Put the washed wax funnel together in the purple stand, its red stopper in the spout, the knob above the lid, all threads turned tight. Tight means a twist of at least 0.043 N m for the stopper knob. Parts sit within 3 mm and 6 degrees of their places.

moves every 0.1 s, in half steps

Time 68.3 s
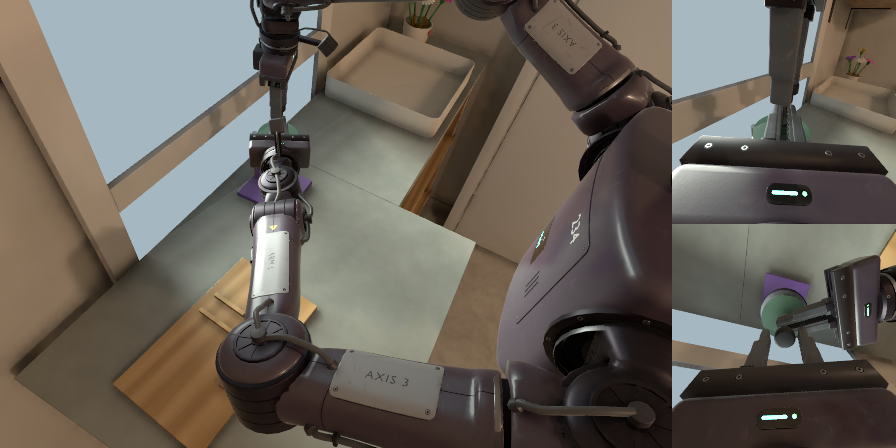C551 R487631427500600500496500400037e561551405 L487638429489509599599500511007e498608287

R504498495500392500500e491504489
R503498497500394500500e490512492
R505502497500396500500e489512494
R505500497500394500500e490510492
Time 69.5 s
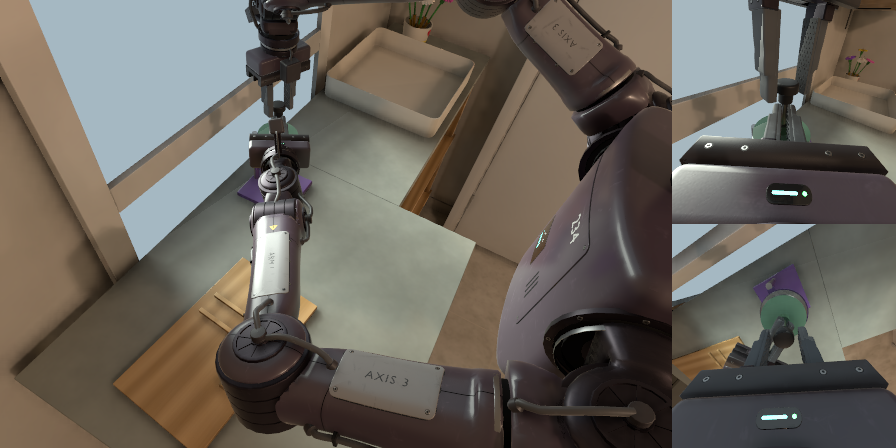C551 R487631427501600500568499573037e561551403 L486638429489509599599500511007e498608287

R503498499500394500500
R504498499500394500500e494504494
R506498496499394502500e492510499
R503500497499394502500e490510497
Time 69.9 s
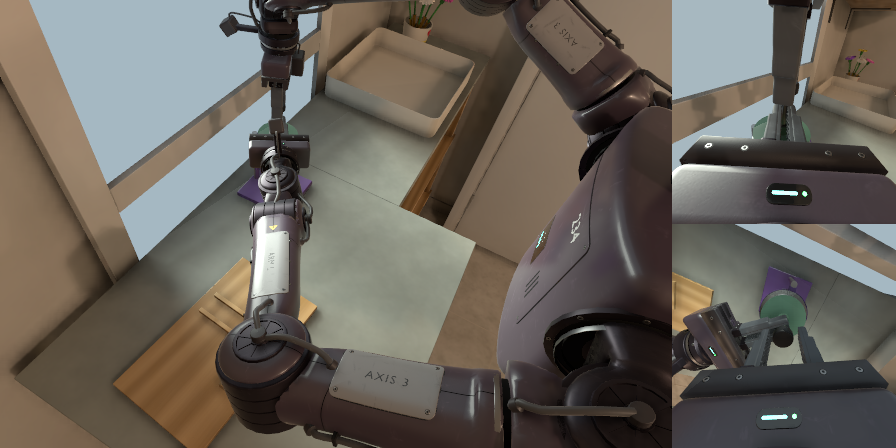C551 R487631427501600501495499600037e561550404 L486638429489509599599500511007e498608287

R503500497500392500500e492510493
R503498497500392500500e491510495
R505500497500418500500
R505500497500462500500
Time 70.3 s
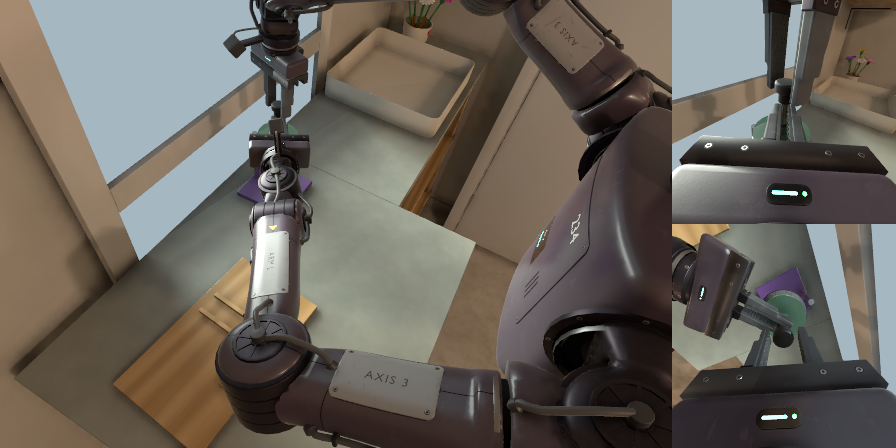C551 R487631427500600501429499570037e562550404 L486638429489509599599500511007e498608287

R505498497500490500500
R503498497
R503500497500502500486
hold
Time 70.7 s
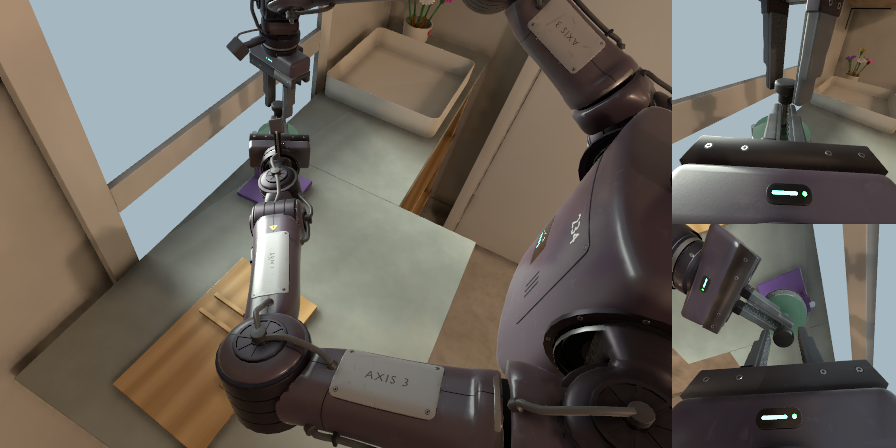C551 R487631427500600501426500567037e562550404 L486638429489509599599500511007e498608287

R503498497500500500500
hold
hold
hold
R503498497500524500496
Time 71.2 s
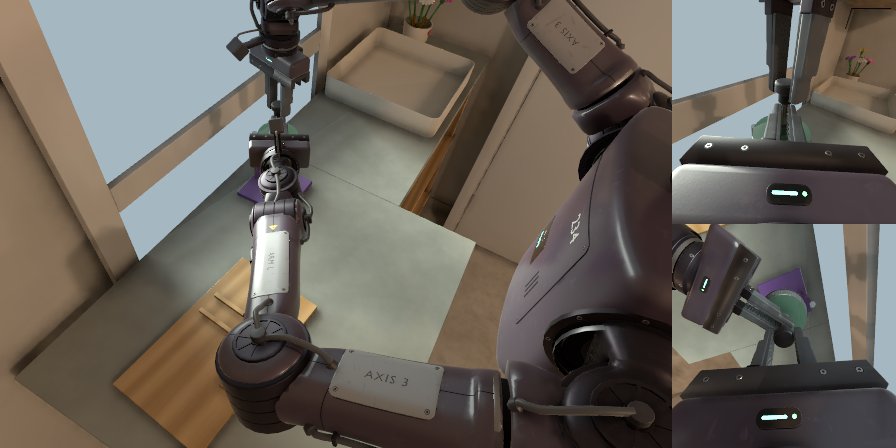C551 R487631427500600501426500567027e562550404 L486638429489509599599500511007e498608287

R503498497500568500500
R503498497500598500500
R503498497500606500500
R505500497500608500500e487524496
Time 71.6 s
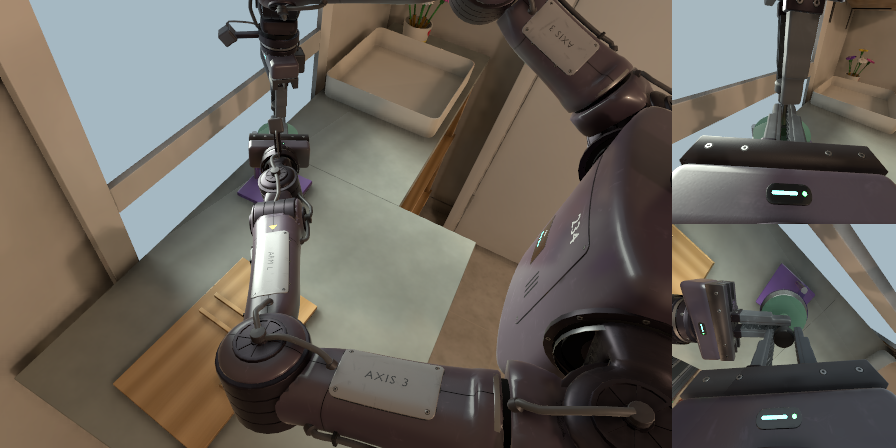C551 R487631427501600501480500598026e560554405 L486638429489509599599500511007e498608287

R505498497502608501500e490512492
R505498497502608501500e490506491
R503498497502608501500e490510492
R503498497500606500500e490510492
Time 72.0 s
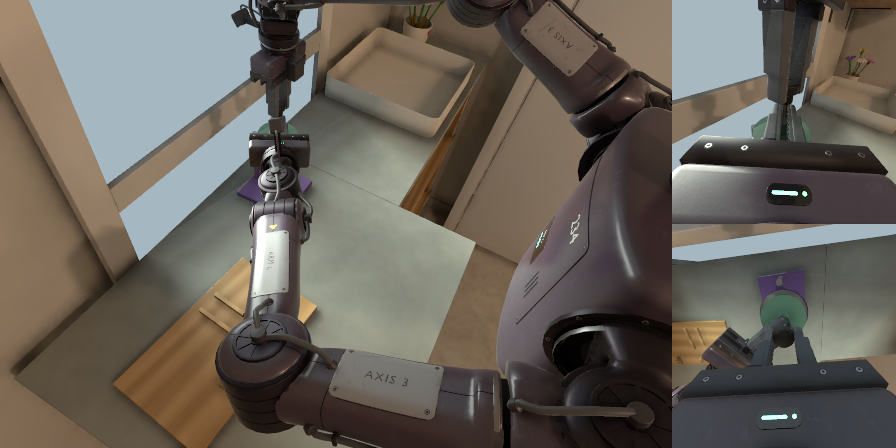C551 R487631427501600500558499581026e560555405 L486638429489509599599500511007e498608287

R504500499500606500500e490508491
R504498499502608501500e494508494
R505498497502608501500e491510495
R504498499500608500500e490508492
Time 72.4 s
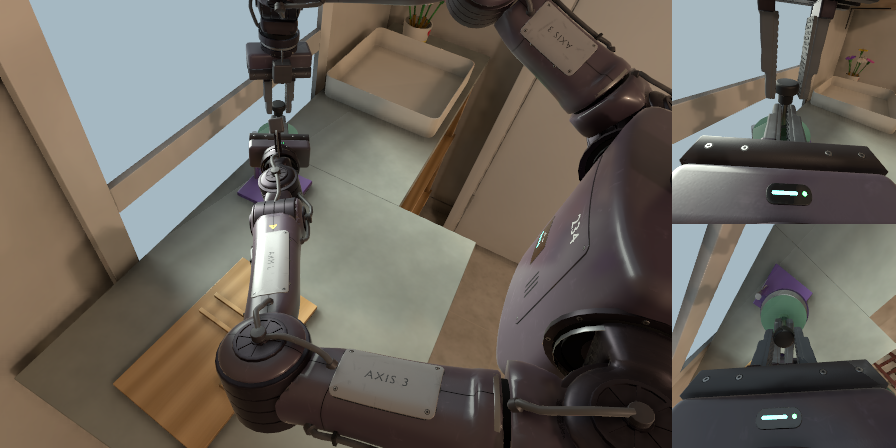C551 R487631427501600500599499514026e560555405 L486638429489509599599500511007e498608288

R504498499500608500500e490506491
R505498497502608501500e492504493
R505498497503606499500e494510494
R505498497502606501500e488506492
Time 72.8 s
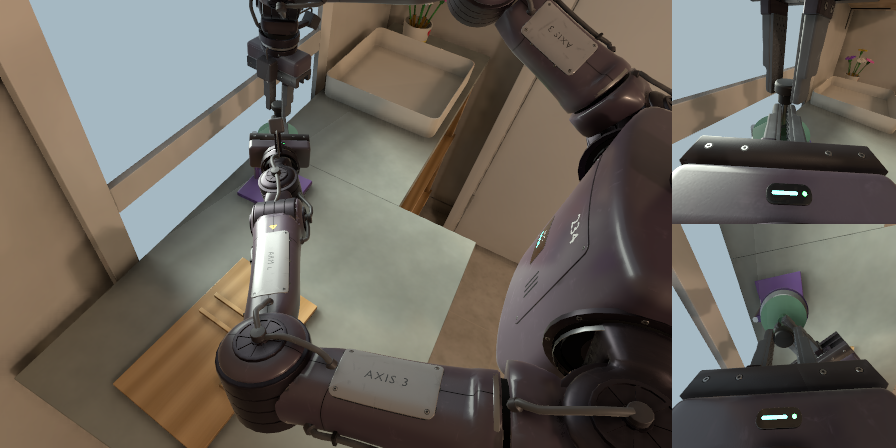C551 R487631427501600500578499438026e560555405 L487638429489509599599500511007e498608287

R505498497500608500500e489512494
R505498497500608500500e490510492
R505500497500608500500e490506492
R505498497500608500500e490506492
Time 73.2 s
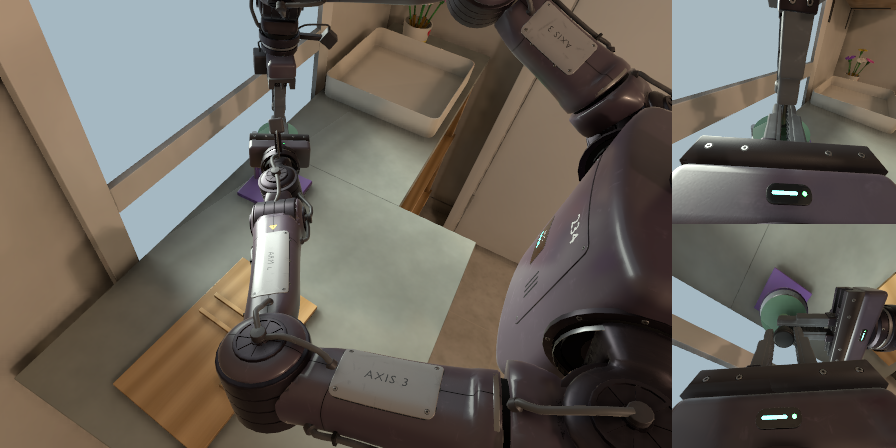C551 R487631427500600499509499400026e560555406 L487638429489509599599500511007e498608287

R505498497500608500500e490506492
R505498497500606500500e490508492
R505498497502606501500e489512494
R505498497500608500500
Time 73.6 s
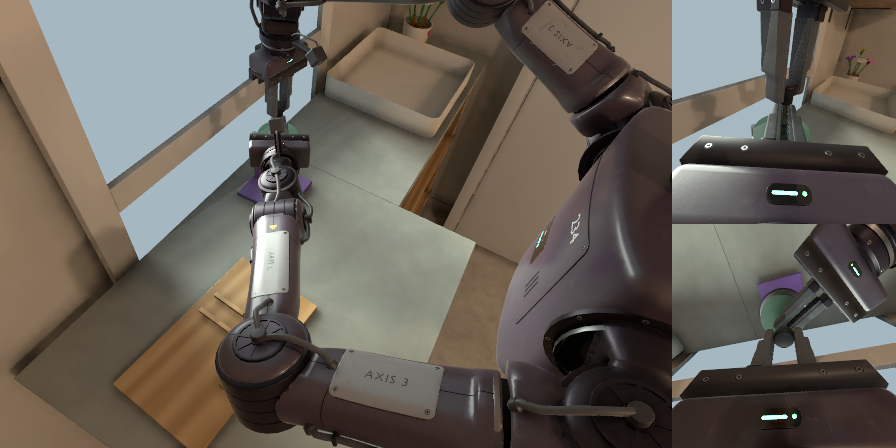C551 R487631427500600500442500419026e560555406 L486638429489509599599500511007e498608287

R505498497500608500500
R505500497500584500500
R506498496500540500500
R506498496500510500500
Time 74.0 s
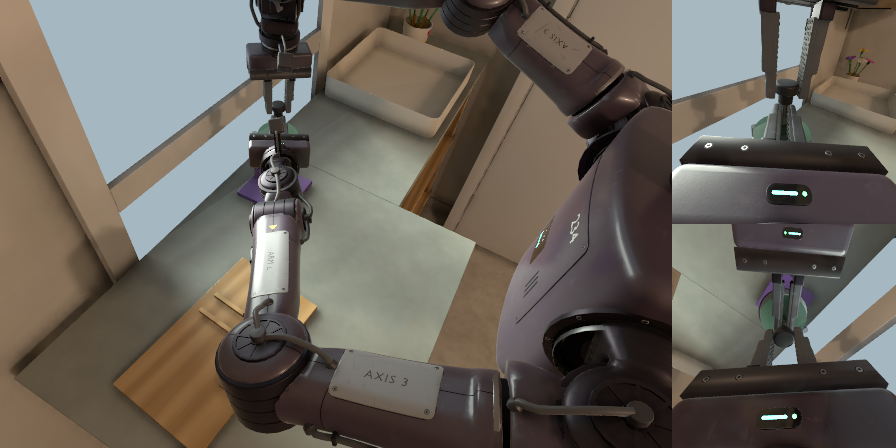C551 R487631427500600500403500474026e559559407 L486638429489509599599500511007e498608287

hold
hold
R505498497500500500511
hold
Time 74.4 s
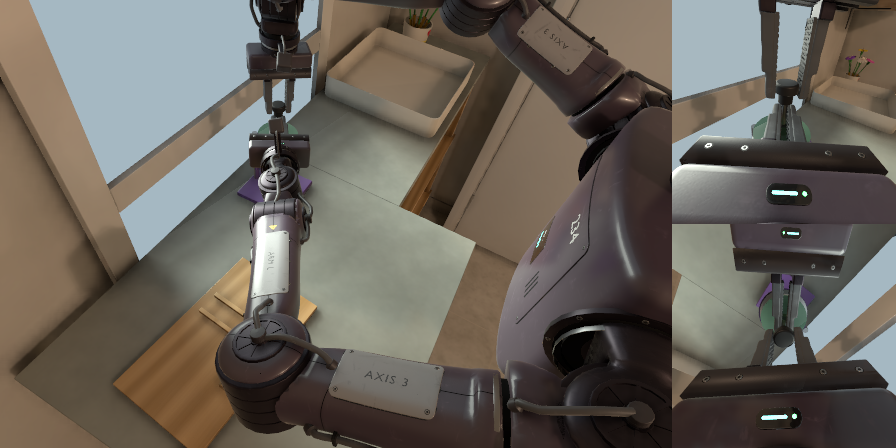C551 R487631427500600500403500475026e559559407 L486638429489509599599500511007e498608287

hold
hold
R506498496
hold
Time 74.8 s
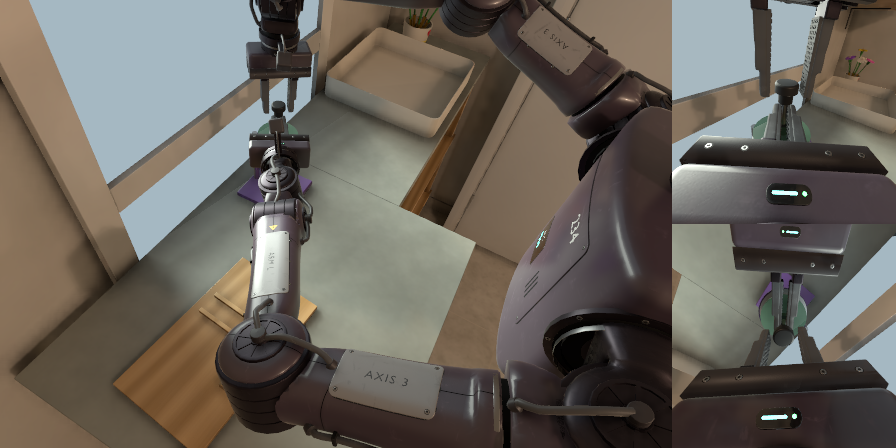C551 R487631427500600500403500475037e559559406 L487638429489509599599500511007e498608287

R506500496500476500500
R506500496500432500500e495490488
R506500496500402500500
R506500496500394500500
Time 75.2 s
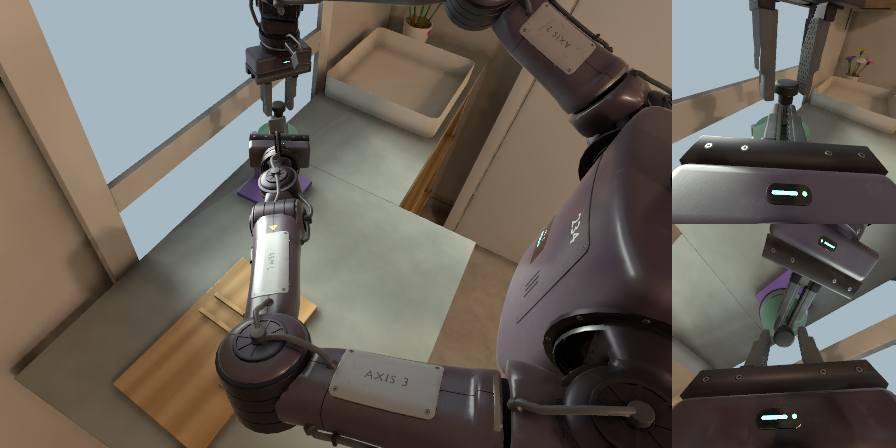C551 R487631427500600500423500436037e560556406 L486638429489509599599500511007e498608287

R506500496500392500500
R503498497500392500500
R503498497500394500500
R503500497499394502500
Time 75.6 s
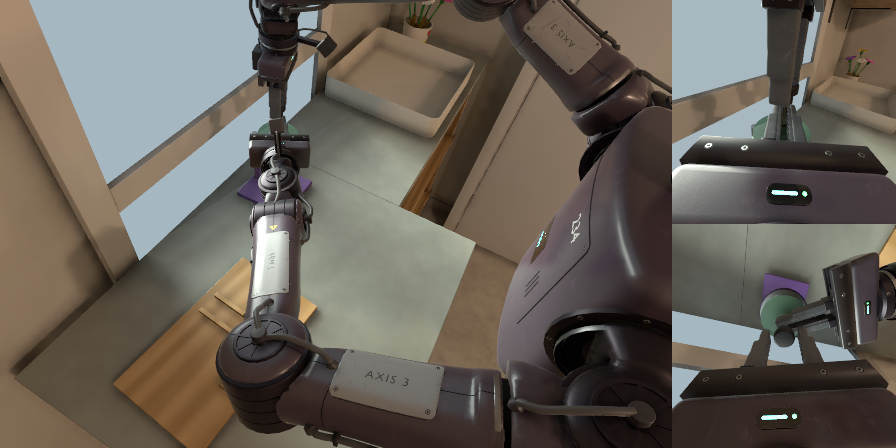C551 R487631427500600500484500401037e561552404 L487638429489509599599500511007e498608287

R505500497499392502500e496502494
R505498497500392500500e494510494
R505500497500394500500e488512492
R503498497500394500500e490510492
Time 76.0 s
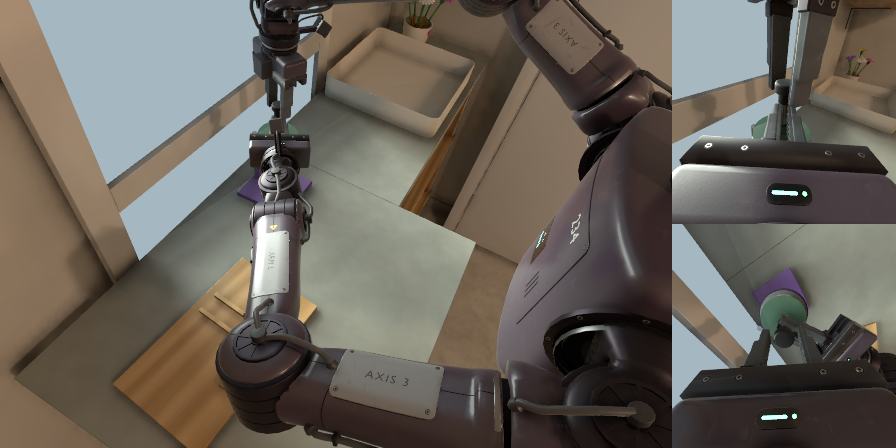C551 R487631427501600499568499427037e561551404 L487638429489509599599500511007e498608287

R503500497500392500500e490510492
R503498497500392500500e490510491
R505498497500392500500e492512493
R504498499499392502500e491510495
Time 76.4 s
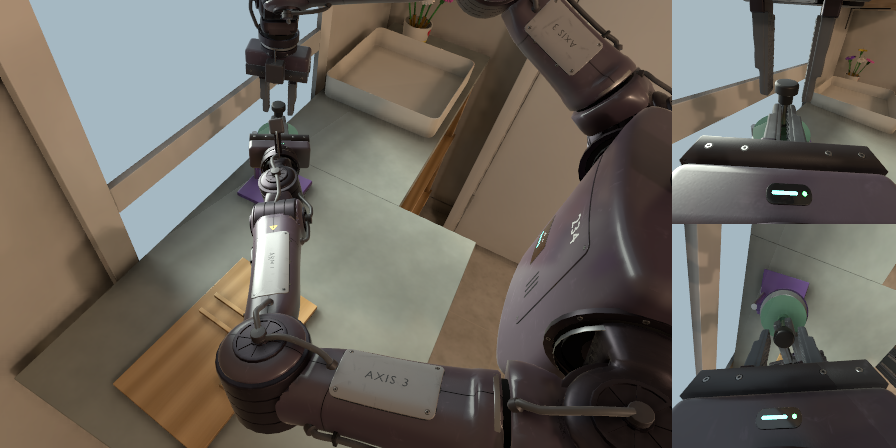C551 R487631427501600500599499490037e561551404 L487638429489509599599500511007e498608287

R504500499500394500500e492508493
R503500497500394500500e490508491
R504498495500392500500e492508493
R503498497500392500500e493512496
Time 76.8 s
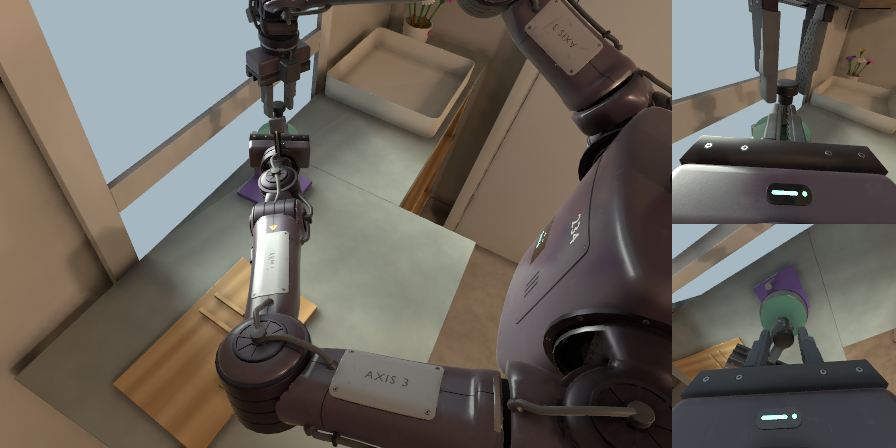C551 R487631427501600500569499572037e561551403 L486638429489509599599500511007e498608287

R503498499499392502500e492510498
R505500497500392500500e493508496
R505498497500394500500e492508493
R503498497500392500500e492508493
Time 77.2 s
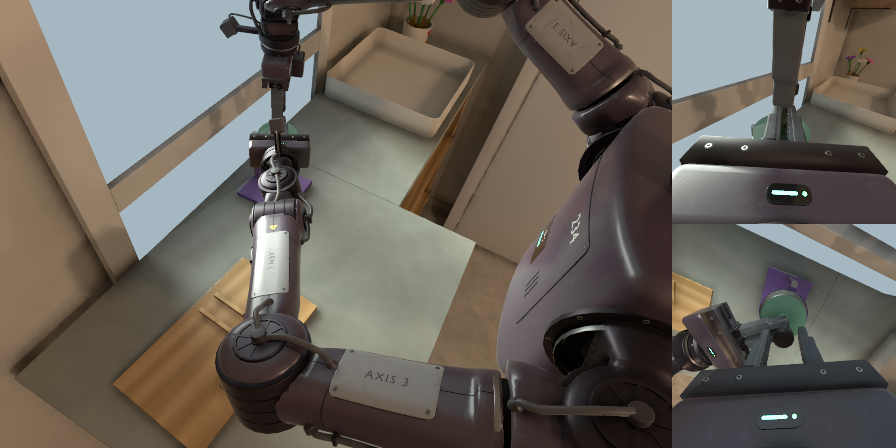C551 R487631427501600501495499600037e561551404 L487638429489509599599500511007e498608287

R503500497500392500500e491508495
R503500497500394500500e491510495
R505500497500418500500
R505498497500460500500e491510495
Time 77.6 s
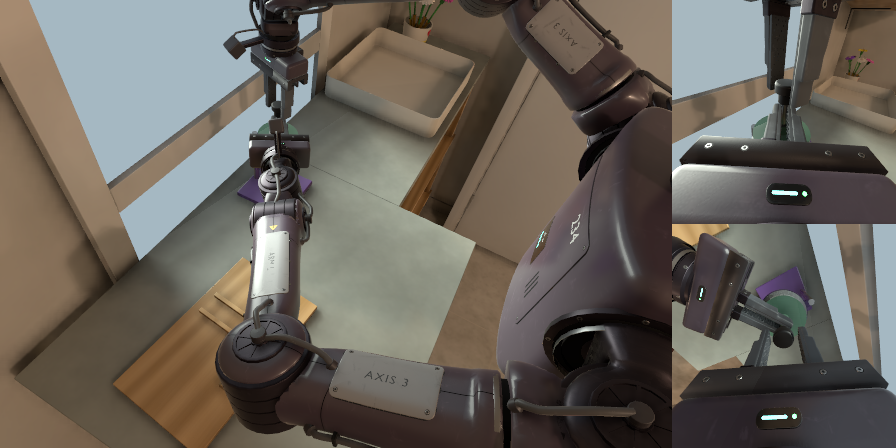C551 R487631427500600501429499570037e561550404 L486638429489509599599500511007e498608287

hold
hold
R503500497500500500486
hold
hold
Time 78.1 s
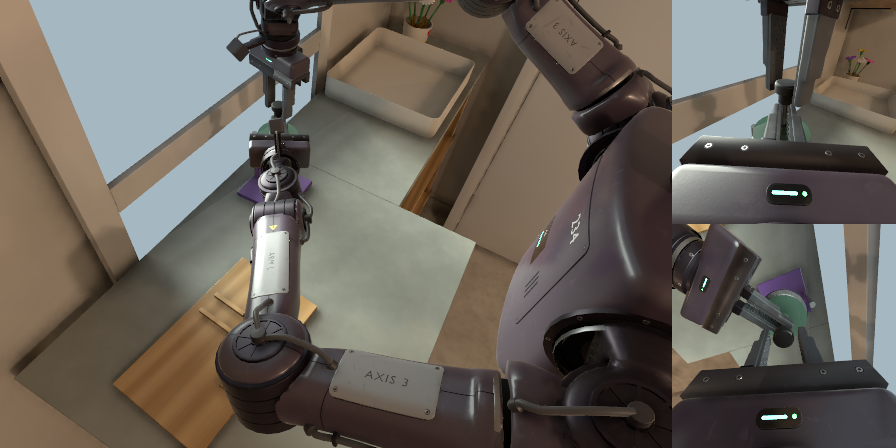C551 R487631427500600501425500566037e561551404 L486638429489509599599500511007e498608287

hold
hold
hold
R503498497500524500500
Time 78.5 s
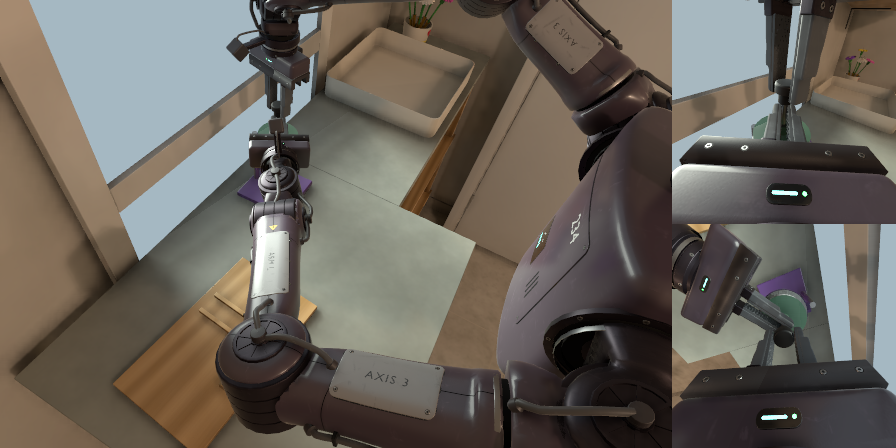C551 R487631427500600501425500566027e561551404 L486638429489509599599500511007e498608287

R503498497500568500496
R503498497500598500500
R505500497500606500500e487522496
R505498497502608501500
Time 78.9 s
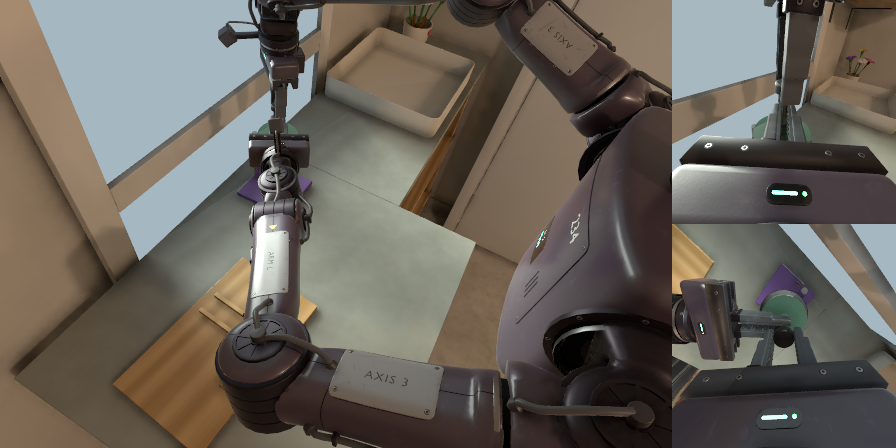C551 R487631427501600500479500598027e560554405 L486638429489509599599500511007e498608287

R505498497502608501500e490510492
R505500497500608500500e492504491
R503498497502606501500e492506491
R503498497502606501500e490512492
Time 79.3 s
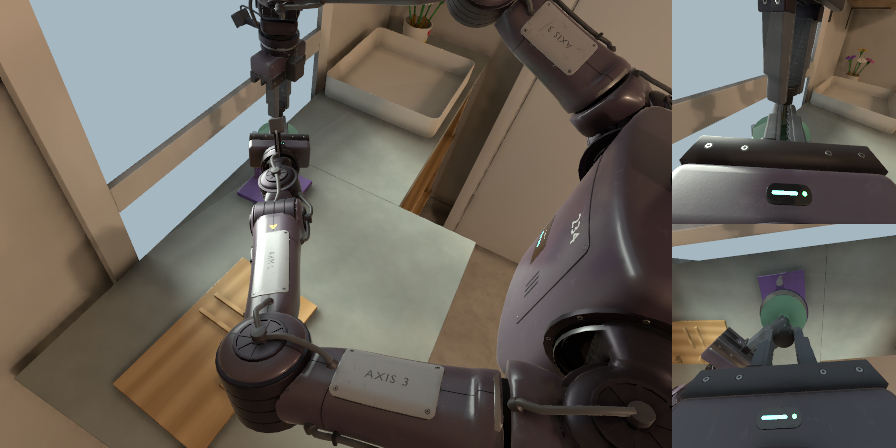C551 R487631427501600500549499587026e560555405 L486638429489509599599500511007e498608288

R503498497500608500500e490510491
R504498499500608500500e490506491
R505498497502608501500e492508493
R505498497502608501500e490508492
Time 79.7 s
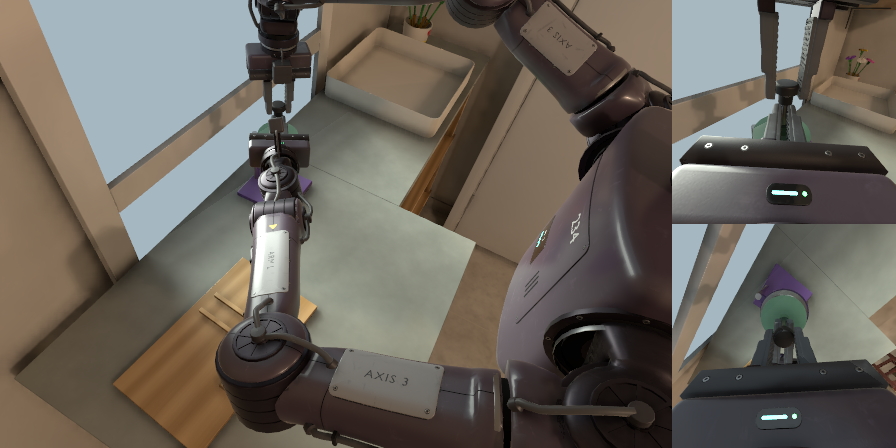C551 R487631427501600500599499515027e560555405 L486638429489509599599500511007e498608288

R505498497500608500500e492508493
R503498497500608500500e492508493
R505500497502608501500e491508495
R505498497502606501500e492506493
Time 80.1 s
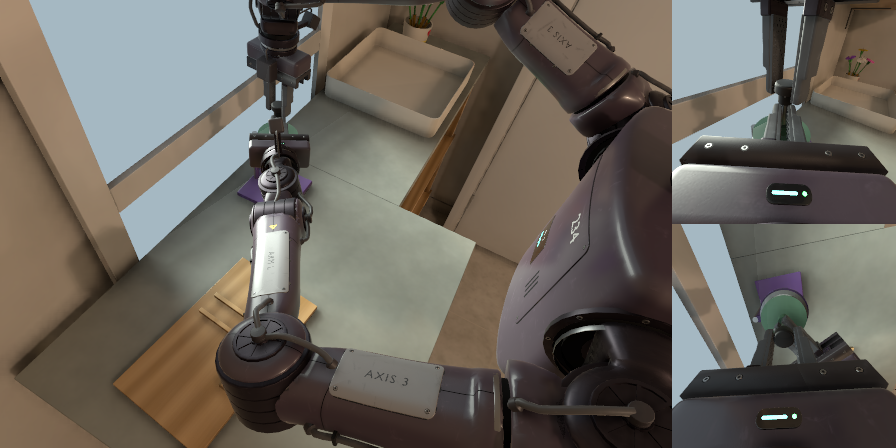C551 R487631427501600500584499446026e560555405 L486638429489509599599500511007e498608288

R505498497500606500500e492508493
R505498497500608500500e492508493
R503498497500608500500e492510493
R503498497502608501500e492508493
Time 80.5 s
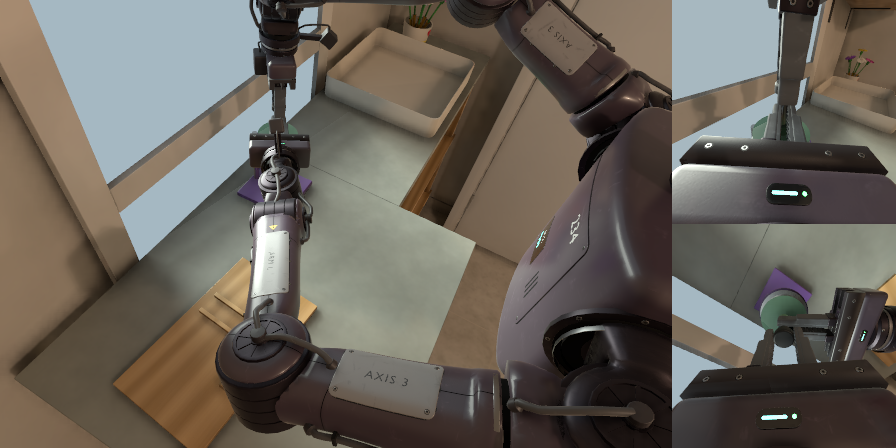C551 R487631427500600499509499400026e560555406 L487638429489509599599500511007e498608287

R505498497502608501500e489508494
R505498497500608500500e492508493
R505500497500608500500
R505498497500606500500e487520496
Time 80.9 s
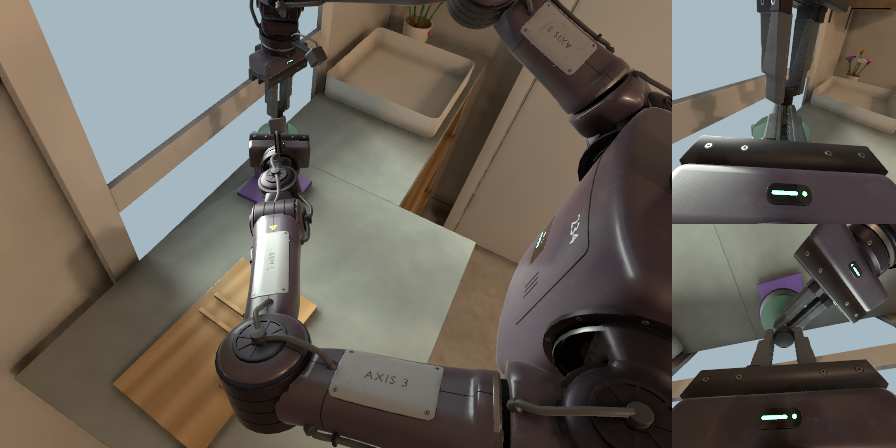C551 R487631427500600500434500425027e560556406 L486638429489509599599500511007e498608287

R505498497500608500500
R505498497500584500500
R505500497500540500500 L503500497
hold
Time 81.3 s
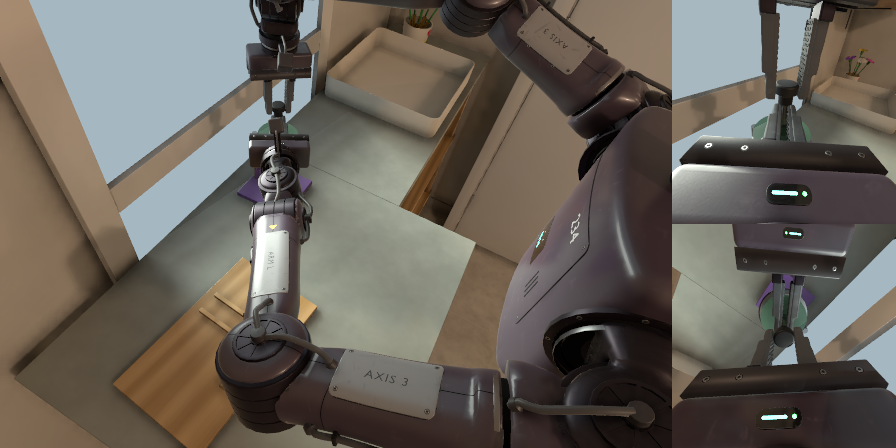C551 R487631427500600500404500474027e559559407 L486638429489509599599500511007e498608287

hold
R505498497502500501511
hold
hold
